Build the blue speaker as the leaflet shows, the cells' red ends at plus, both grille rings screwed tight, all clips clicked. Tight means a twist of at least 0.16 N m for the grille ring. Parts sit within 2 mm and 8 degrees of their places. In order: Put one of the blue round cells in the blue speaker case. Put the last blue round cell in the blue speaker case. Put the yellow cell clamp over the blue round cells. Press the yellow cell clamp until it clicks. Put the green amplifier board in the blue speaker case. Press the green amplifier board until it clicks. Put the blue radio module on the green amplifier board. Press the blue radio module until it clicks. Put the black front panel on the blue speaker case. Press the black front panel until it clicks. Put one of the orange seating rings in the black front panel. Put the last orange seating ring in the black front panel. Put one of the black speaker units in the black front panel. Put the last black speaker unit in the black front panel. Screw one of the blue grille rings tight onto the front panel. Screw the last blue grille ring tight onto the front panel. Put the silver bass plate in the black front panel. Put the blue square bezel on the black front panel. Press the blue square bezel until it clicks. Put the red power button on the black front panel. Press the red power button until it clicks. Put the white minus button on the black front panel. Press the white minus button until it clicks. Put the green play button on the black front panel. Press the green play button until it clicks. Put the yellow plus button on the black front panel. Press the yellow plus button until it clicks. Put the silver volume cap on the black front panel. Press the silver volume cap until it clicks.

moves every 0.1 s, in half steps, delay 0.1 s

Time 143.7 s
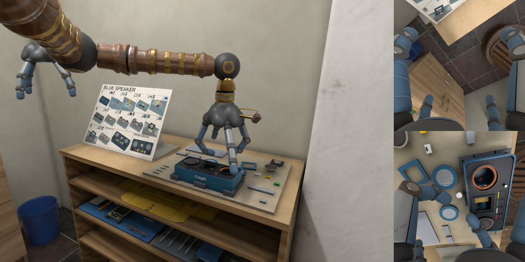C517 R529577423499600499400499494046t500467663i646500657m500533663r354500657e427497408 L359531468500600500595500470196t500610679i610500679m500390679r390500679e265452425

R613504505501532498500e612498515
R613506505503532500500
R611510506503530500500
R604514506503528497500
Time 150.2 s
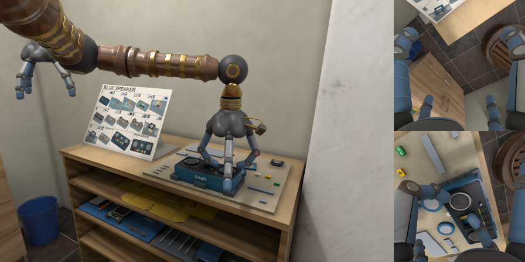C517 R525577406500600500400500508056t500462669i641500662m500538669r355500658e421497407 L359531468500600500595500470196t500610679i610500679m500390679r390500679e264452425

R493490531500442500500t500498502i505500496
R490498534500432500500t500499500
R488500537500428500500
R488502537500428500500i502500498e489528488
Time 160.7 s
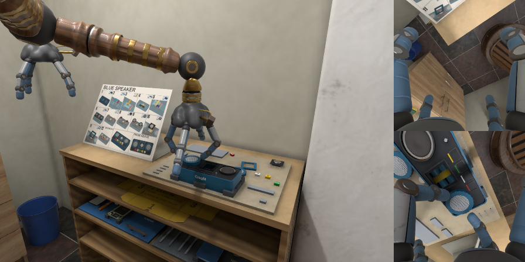C517 R497577420500600500402500517057t500462669i646500657m500538669r354500658e399480402 L359531468500600500595500470196t500610679i610500679m500390679r390500679e264453425

R503500497500406500500
R503500497500406500500
R503500497500406500500
R501498498502406501500e499532494
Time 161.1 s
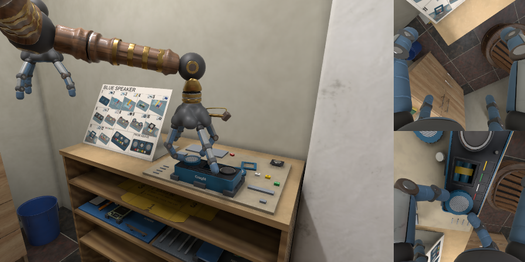C517 R497577420500600499421500439057t500462669i646500657m500538669r354500658e398486400 L359531468500600500595500470196t500610679i610500679m500390679r390500679e264453425

R501498498502406501500
R501500496500406500500
R501500496501406498500
R501500498501406498500
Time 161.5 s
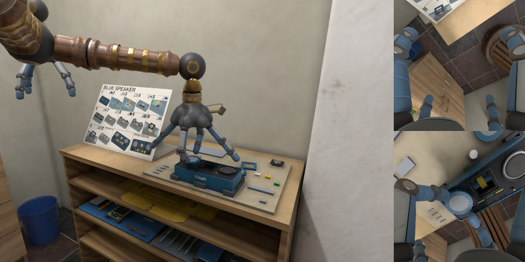C517 R497577420500600500483500401057t500462669i646500657m500538669r354500658e397493399 L359531468500600500595500470196t500610679i610500679m500390679r390500679e264453425

R500500497501410498500
R500502497501414496500e491542482
R503506497502428494500
R501512496504446495500
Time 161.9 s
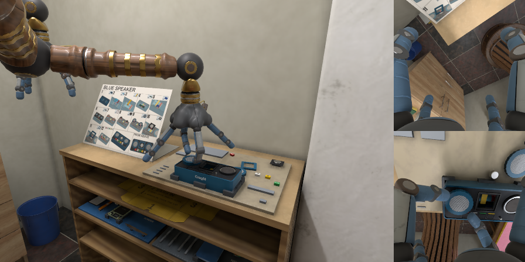C517 R497578420503600501541500409057t500462669i646500657m500538669r354500658e395500396 L359531468500600500595500470196t500610679i610500679m500390679r390500679e264453425

R501512496503468497500
R503508497501488498500
R501504498
hold
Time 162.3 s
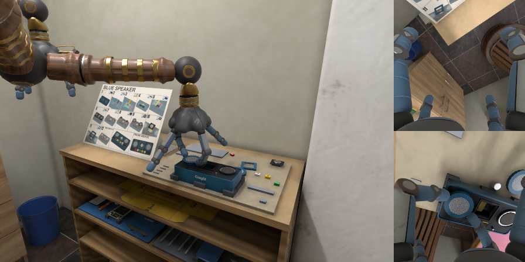C517 R497580420504600503559500419057t500461669i646500657m500538669r354500658e394505393 L359531468500600500595500470196t500610679i610500679m500390679r390500679e265453425

hold
Rt500501500m500499499
Rm500496494
Rt500501499
Rt500504497i499500501m500496499
Rt500507496i495500504m500495501r504500503
Rt500505498i494500505m500499503r505500504
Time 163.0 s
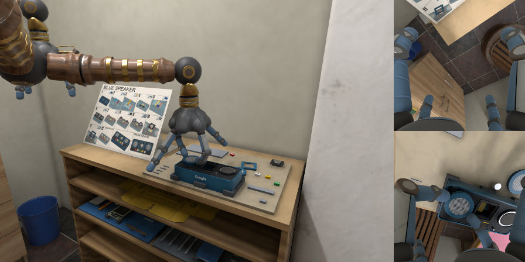C517 R497580420504600503559500419052t500463667i645500659m500535666r355500659e394505393 L359531468500600500595500470196t500610679i610500679m500390679r390500679e265453425

Rm500499502r504500504
R501506498500516500500t500502499i494500504r506500505
R501508498500538500500i495500504
R501510498502562501500r503500502
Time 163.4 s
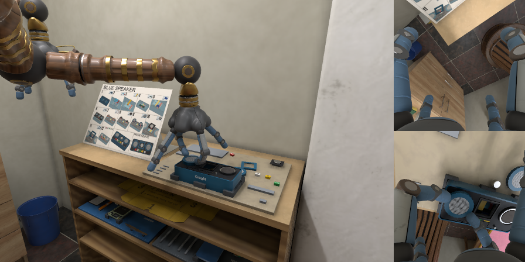C517 R497580420505600502547500412051t500464667i637500664m501535667r362500664e393503394 L359531468500600500595500470196t500610679i610500679m500390679r390500679e265453425

R501510498502580501500
R501510498500588500500r501500501
R501510498501590498500e502482507
R501508498500588497500
